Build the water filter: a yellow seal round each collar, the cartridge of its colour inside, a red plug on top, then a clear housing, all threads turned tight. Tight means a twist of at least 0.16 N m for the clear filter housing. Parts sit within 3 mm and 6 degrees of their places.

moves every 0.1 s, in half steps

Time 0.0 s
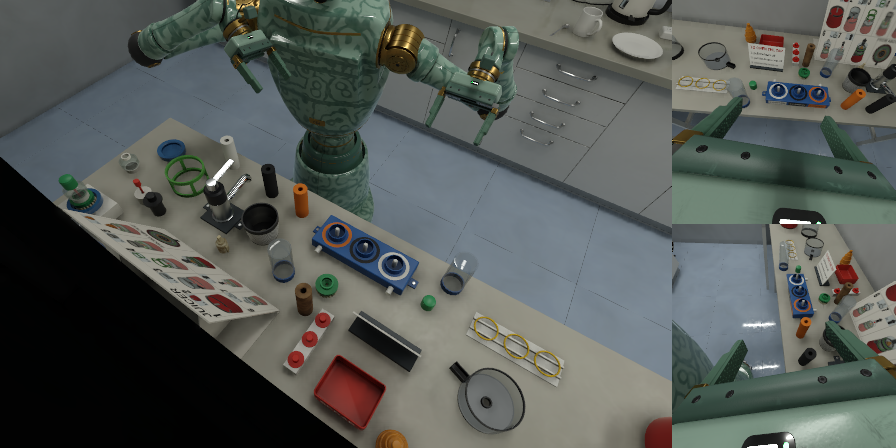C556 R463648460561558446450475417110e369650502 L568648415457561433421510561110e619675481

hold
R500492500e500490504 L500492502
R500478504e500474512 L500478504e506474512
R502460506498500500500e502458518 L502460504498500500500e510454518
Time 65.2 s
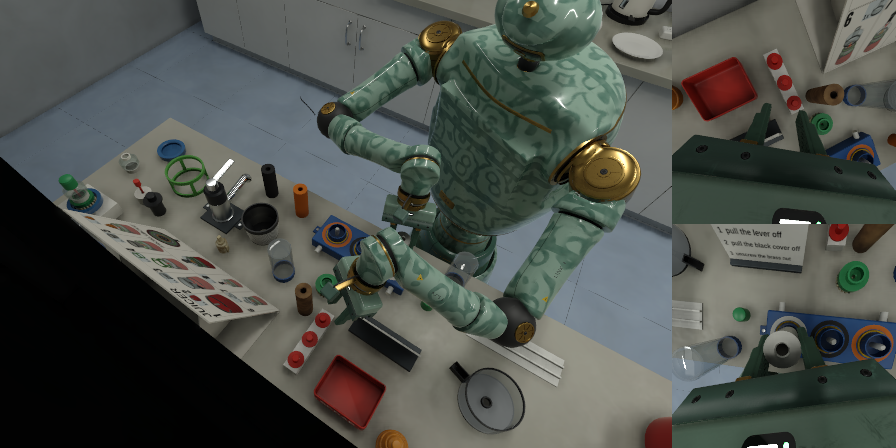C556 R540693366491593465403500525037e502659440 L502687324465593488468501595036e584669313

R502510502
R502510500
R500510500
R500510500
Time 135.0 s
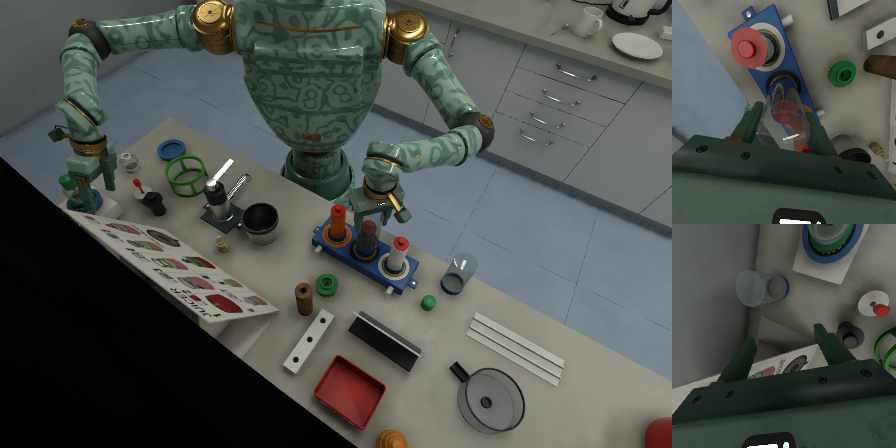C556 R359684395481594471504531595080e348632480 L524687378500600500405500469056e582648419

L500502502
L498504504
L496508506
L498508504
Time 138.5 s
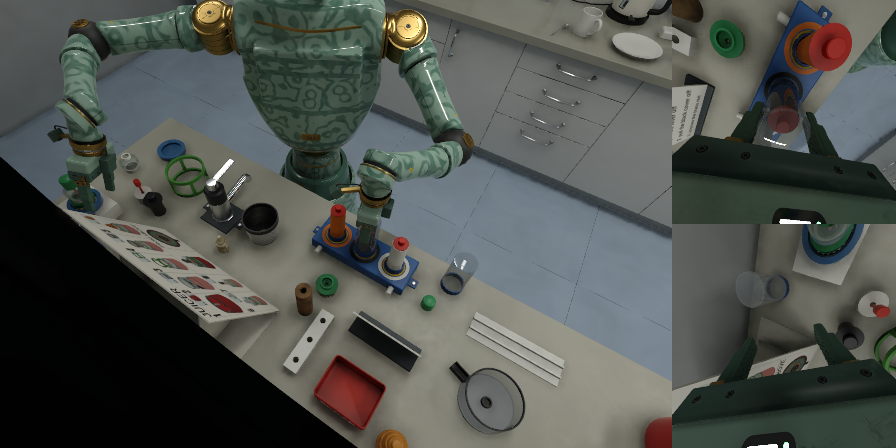C556 R359684395481594471504531595080e348632480 L523693379501600500530499595056e576663422

L504500502498500502518
L502500502
hold
hold
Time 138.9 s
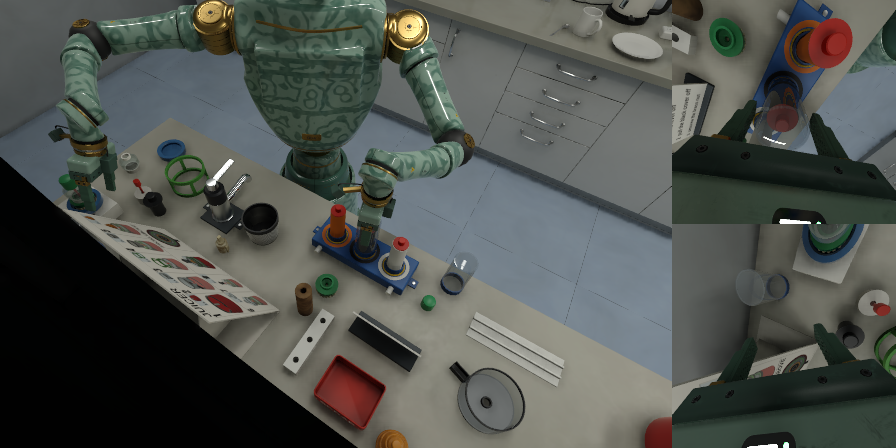C556 R359684395481594471504531595080e348632480 L523693379501600500530500595074e576663422

L498498502500494502500
L500498502502456502500
L500498500502416500500e512480496
L500498500502398500500
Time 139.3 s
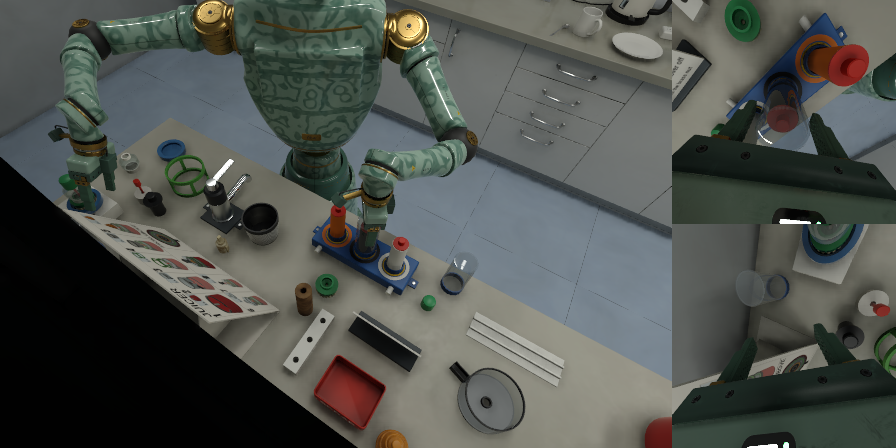C556 R359684395481594471504531595080e348632480 L523693379500600500489500599074e577661422

L500498500502396500500
L500498500502396500500
L500498500502394500500e510476496
L500498502502394500500
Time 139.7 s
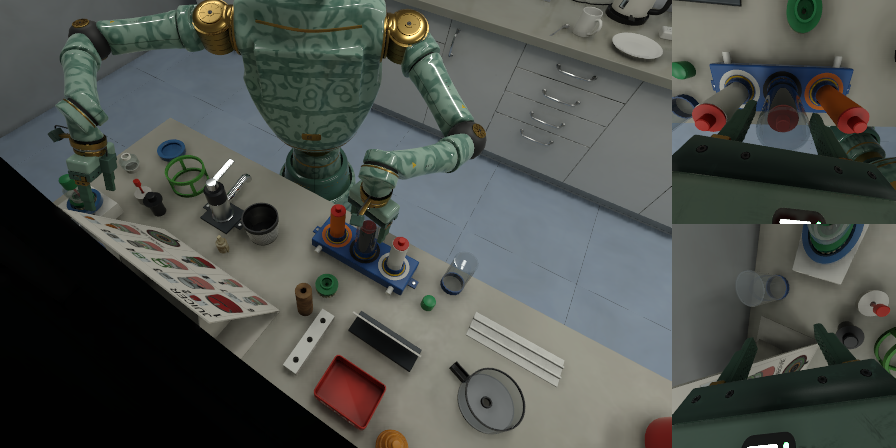C556 R359684395481594471504531595080e348632480 L523693379500600500422500563074e580655420

L500498502502396500500
L498498502502396500500
L498498500502394500500
L500500500504394500500
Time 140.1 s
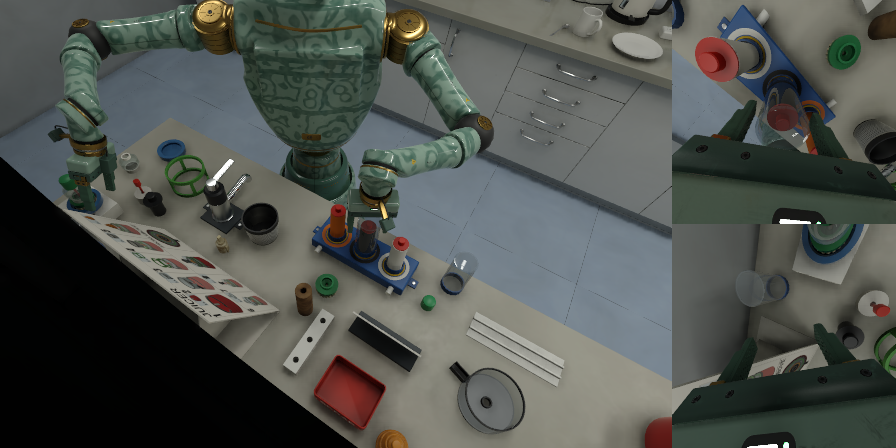C556 R359684395481594471504531595080e348632480 L523693379500600500401500489074e582649419

L500500502504394500500e506482498
L500498502502394500500
L500498500502394500500
L500498500502396500500
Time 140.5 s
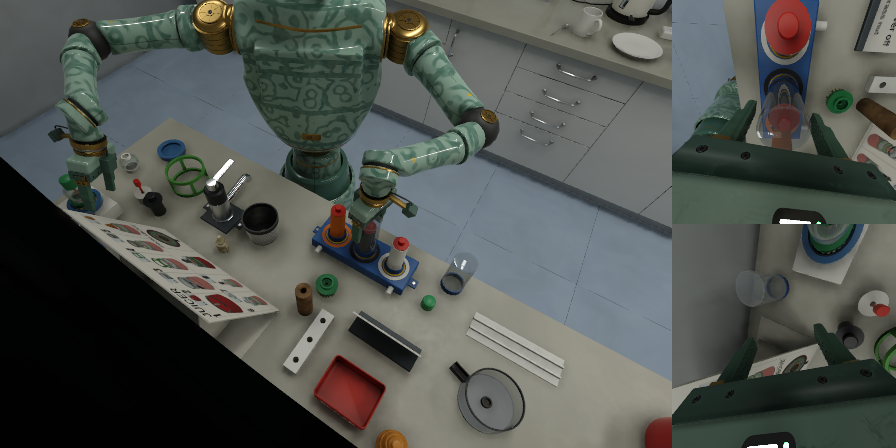C556 R359684395481594471504531595080e348632480 L523693379500600500430500428074e584645419

L500498502502396500500
L498498502502394500500
L498500502504394502500
L500500502504394502500
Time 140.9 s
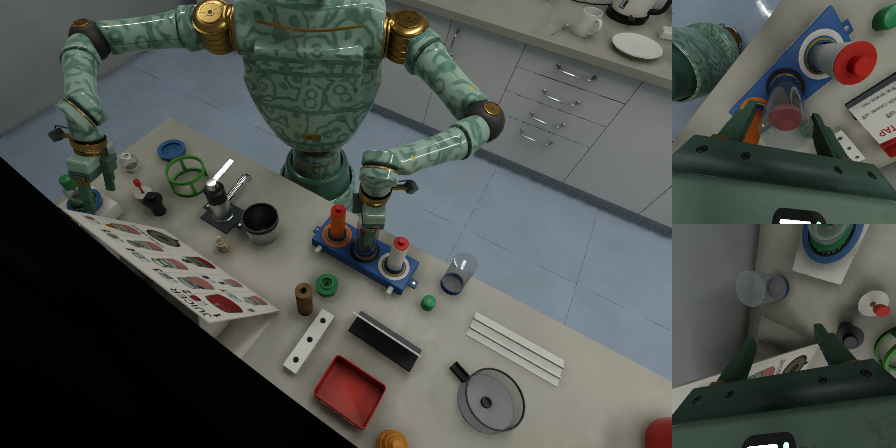C556 R359684395481594471504531595080e348632480 L523693379500600500511500401074e584639418

L500498500504394500500
L498498500502394500500
L498498502502394500500e500484498
L500498502504394500500
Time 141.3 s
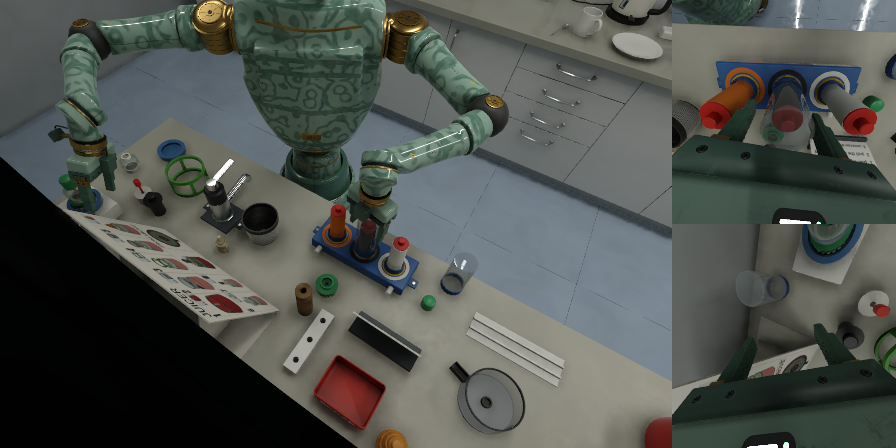C556 R359684395481594471504531595080e348632480 L523693379500600500578500438074e585635418

L500500502504394500500
L500500500502394500500
L500498500502394500500
L500498500502394500500
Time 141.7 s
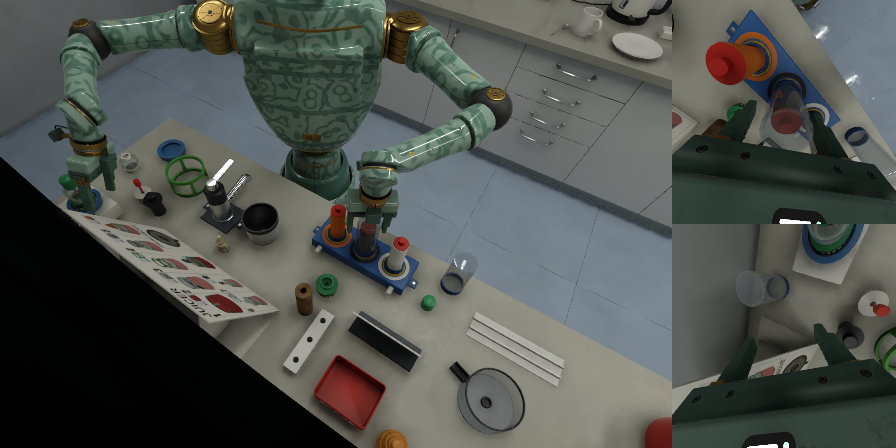C556 R359684395481594471504531595080e348632480 L523693379500600500600500502074e584630417

L500498502504394500500
L498498502504394500500
L498498502502396500500
L500500502502394500500
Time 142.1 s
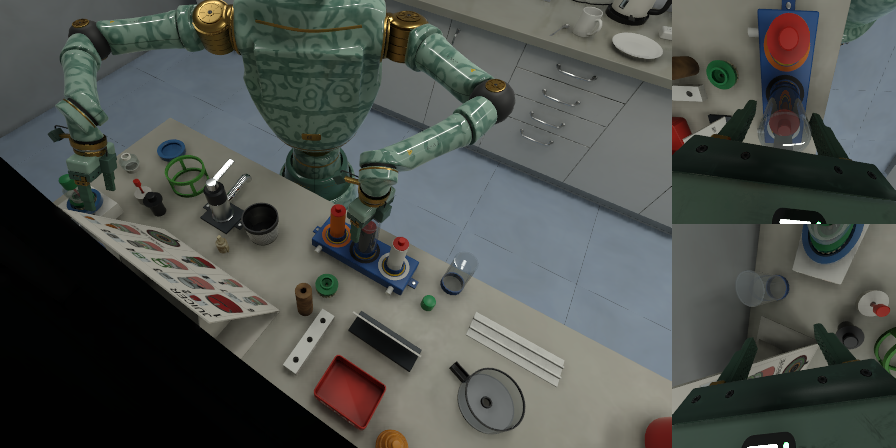C556 R359684395481594471504531595080e348632480 L523693379500600500562500578074e583625417

L500500500502400500500
L500498500502438500500
hold
hold
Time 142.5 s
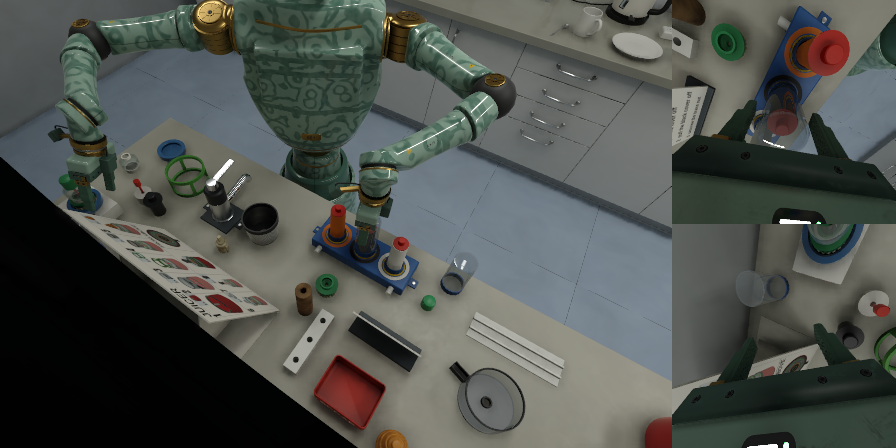C556 R359684395481594471504531595080e348632480 L523693379500600500529500596074e583621417

hold
L500500502500500500474
hold
hold
hold
